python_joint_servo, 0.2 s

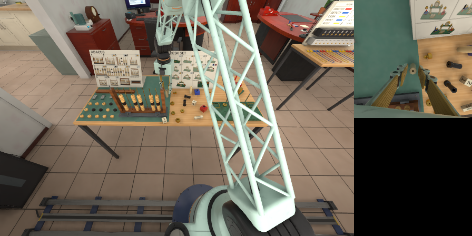R joints -21 46 90 0 44 35, 830 304 829, 0 0 -100, -25 -97 0, 40. Torso joints 24. Base. Camera 55 211 1447, 62 1 -79, 1 -100 0
arm.servo_j([-0.363, 0.798, 1.572, 0.000, 0.773, 0.611])
arm.gripper.move(0.040)
torso.move(0.024)
base.move(0.000, 0.000, 0.000)

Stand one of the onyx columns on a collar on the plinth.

arm.gripper.move(0.014)
